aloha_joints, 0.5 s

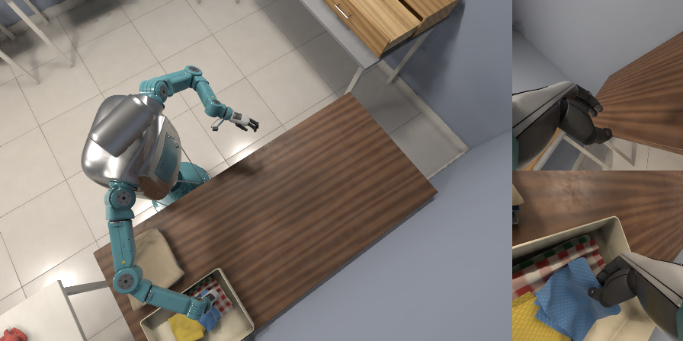R joints 56 73 -61 66 88 -63 -75, 443 -612 70, -7 -52 -85, 48 73 -49, 0, tips 17 42 122, 19 58 125, 5 55 124. L joints 22 51 -28 137 8 -72 53, 488 243 189, 42 0 -91, -91 2 -42, 37, tips 15 -21 125, 21 -72 125, 4 -73 125. Torso joints 306. Base. Camera 616 -360 1487, -5 29 -96, 99 17 0
[0.381, 0.885, -0.487, 2.388, 0.134, -1.257, 0.921, 0.38, 0.015, -0.021, 0.125, 0.021, -0.072, 0.125, 0.004, -0.073, 0.125, 0.979, 1.275, -1.066, 1.152, 1.538, -1.092, -1.301, 0.00, 0.017, 0.042, 0.122, 0.019, 0.058, 0.125, 0.005, 0.055, 0.124, 0.306, 0.000, 0.000, 0.000]

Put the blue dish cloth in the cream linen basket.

[0.381, 0.886, -0.487, 2.388, 0.134, -1.256, 0.921, 0.38, 0.015, -0.020, 0.124, 0.021, -0.073, 0.126, 0.004, -0.072, 0.126, 0.986, 1.231, -1.086, 1.138, 1.462, -1.096, -1.256, 0.00, 0.018, 0.059, 0.115, 0.020, 0.041, 0.118, 0.005, 0.049, 0.121, 0.306, 0.000, 0.000, 0.000]
